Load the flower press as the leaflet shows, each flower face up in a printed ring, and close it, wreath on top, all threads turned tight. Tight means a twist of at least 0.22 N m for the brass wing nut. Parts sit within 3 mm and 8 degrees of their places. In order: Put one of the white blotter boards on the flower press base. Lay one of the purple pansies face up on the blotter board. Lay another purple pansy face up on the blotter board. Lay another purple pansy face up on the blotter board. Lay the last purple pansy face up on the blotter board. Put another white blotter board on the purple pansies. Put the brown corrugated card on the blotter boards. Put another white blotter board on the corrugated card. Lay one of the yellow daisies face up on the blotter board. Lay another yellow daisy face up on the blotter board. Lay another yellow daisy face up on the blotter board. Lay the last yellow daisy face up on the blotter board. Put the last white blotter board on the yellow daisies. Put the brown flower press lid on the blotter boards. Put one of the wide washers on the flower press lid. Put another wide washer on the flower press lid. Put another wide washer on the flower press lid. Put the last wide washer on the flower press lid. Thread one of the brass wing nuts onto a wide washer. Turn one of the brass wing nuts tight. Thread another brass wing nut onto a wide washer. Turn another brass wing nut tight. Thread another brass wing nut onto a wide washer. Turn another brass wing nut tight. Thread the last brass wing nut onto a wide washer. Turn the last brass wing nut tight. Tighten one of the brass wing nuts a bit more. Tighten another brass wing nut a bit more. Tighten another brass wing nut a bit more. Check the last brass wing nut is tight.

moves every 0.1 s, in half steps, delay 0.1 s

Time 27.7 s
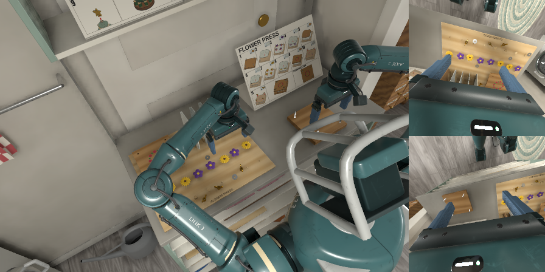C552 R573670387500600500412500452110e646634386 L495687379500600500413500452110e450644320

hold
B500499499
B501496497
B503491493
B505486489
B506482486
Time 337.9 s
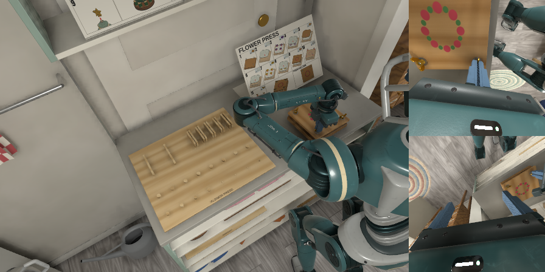C552 R659670420500600501401500485110e727634394 L586732420499600501527501404002e512680406

L502504501500616500500
L503504500500616500500
L503504500501620498500
L503504500500618497500e498502499
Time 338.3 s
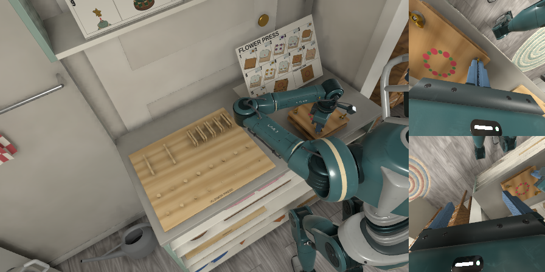C552 R659670420500600501401500485110e727634394 L586732420500600501434500425002e512680406

L501504498500618500500
L501504498500620500500
L500504500498618499500
L500504500498618499500
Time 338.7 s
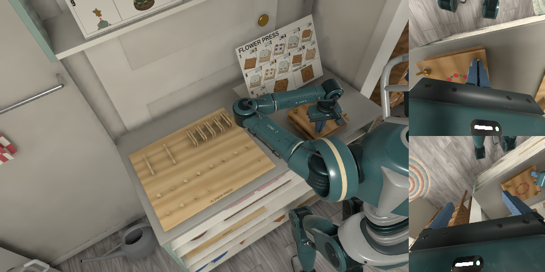C552 R659670420500600501401500485110e727634394 L586732420500600501400500503002e512681406

L500504500500618500500e502498501
L500504500500620500500
L500504500500612500500
L500504500500568500500
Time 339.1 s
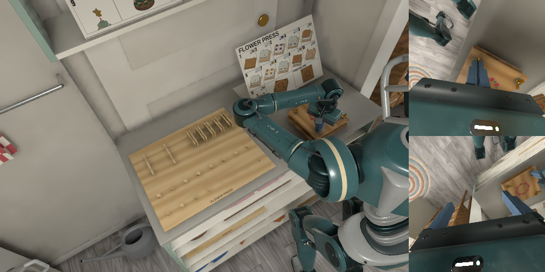C552 R659670420500600501401500485110e727634394 L586732420500600500439500579002e512681406

L500504500500526500500
hold
hold
hold
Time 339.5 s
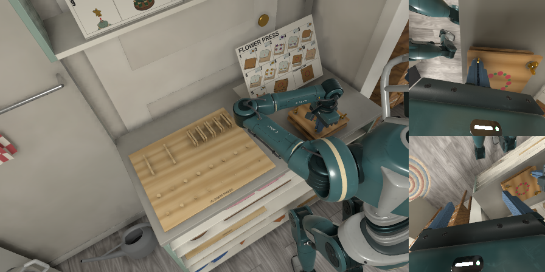C552 R659670420500600501401500485110e727634394 L586732420500600500466500594002e512681406

L500502500
L500500500498500499520
hold
L500500500500500500500
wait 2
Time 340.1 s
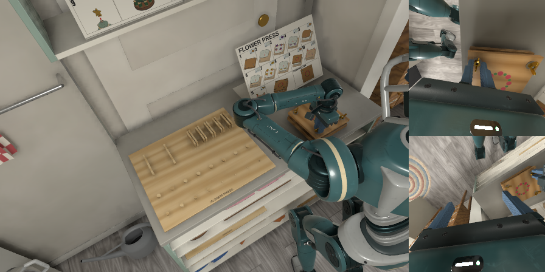C552 R659670420500600501401500485110e727634394 L586732420500600499466501594017e512681406

hold
L500500500500492500519
L500498500500452500500
L500498500500406500500
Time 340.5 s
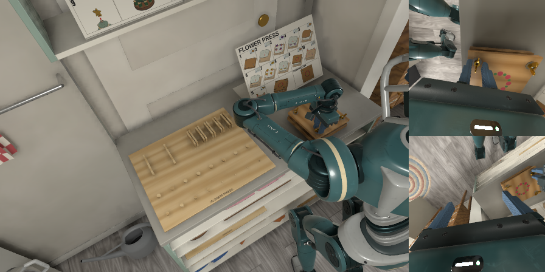C552 R659670420500600501401500485110e727634394 L586732420500600500464500593023e512681406

L500498500500386500500e497494500
L500500500500384500500
L500500500500384500500
L500500500500382500500
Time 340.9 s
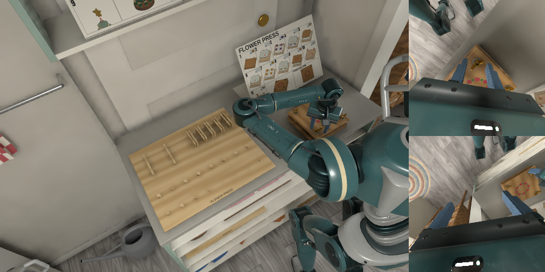C552 R659670420500600501401500485110e727634394 L586731420500600500408500540041e512681406

L500500500500382500500e500496500
L500500500498384499500
L500500500498384499500
L500502500500382500500e500496500
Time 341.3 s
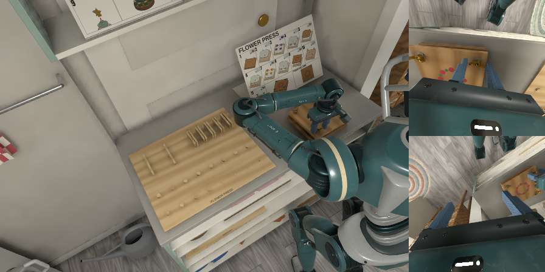C552 R659670420500600501401500485110e727634394 L586731420500600501411501454041e512680406

L500500500499382502500
L500500500500382500500
L500500500500382500500
L500500500500384500500e500492500
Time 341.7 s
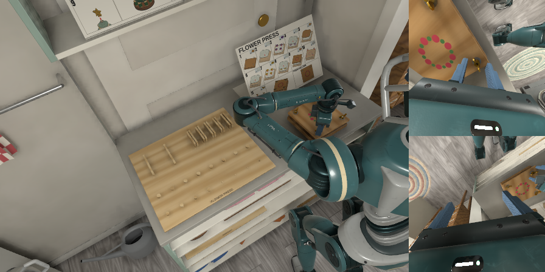C552 R659670420500600500401500485110e727634394 L586731420500600501480501402041e512680406

L500500500500382500500
L500500500500380500500
L500500500500382500500
L500500500499380502500
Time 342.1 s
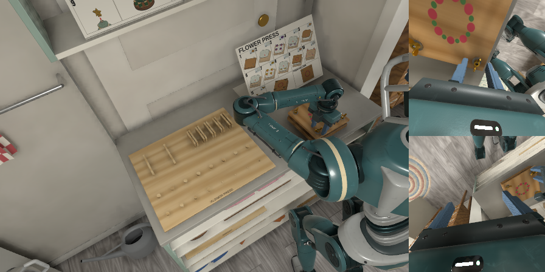C552 R659670420500600501401500485110e727634394 L586731420500600500563501422041e512679406

L500500500499380502500
L500500500500382500500e498494499
L500500500500384500500
L500500500500382500500
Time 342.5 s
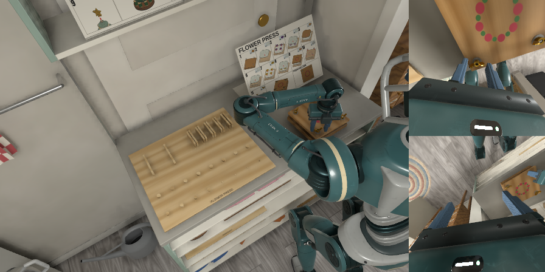C552 R659670420500600501401500485110e727634394 L586731420499600500600501490041e512678406

L500500500500380500500
L500500500500382500483e503490500
L500500500500384500500
L500500500498390499460
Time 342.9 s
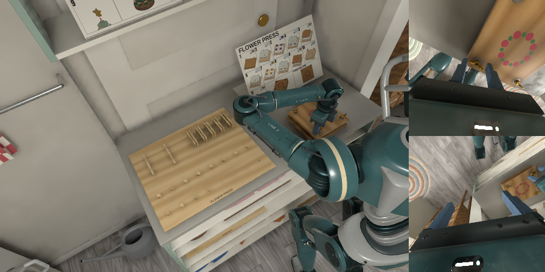C552 R659670420500600500401500485110e727634394 L586731420500600500562500578041e512677406

L500500500497432500500
L500500500499476502500
hold
hold
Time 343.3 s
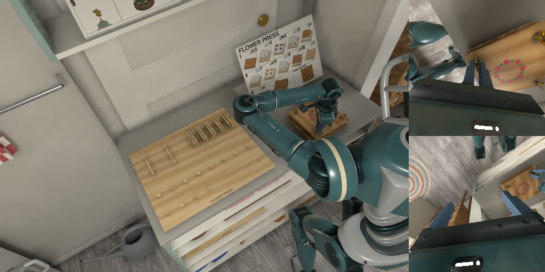C552 R659670420500600501401500485110e727634394 L586731420500600499514501599006e512676406

hold
L500500500500508500500
L500500500500550500500
L500500500501594498500
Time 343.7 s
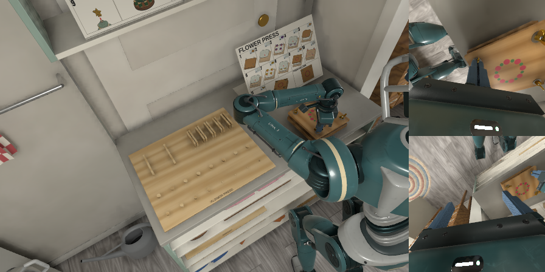C552 R659670420500600501401500485110e727634394 L586731420500600499516501599002e512676406

L500500500501612498500
L500500500500616500500e502498501
L500500500500620500500
L500500500500620500500
